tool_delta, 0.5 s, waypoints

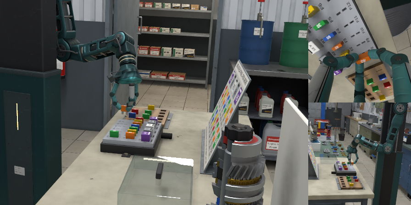R -81 369 1374, 0 100 1, -37 -1 93, 17, tips 0 -11 152, 24 14 151, -9 5 152. Base. Camera 480, 1 25 97, 100 -5 0

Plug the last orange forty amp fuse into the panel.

R553407502501500500485t499523486i476486488m526479478 B500500500
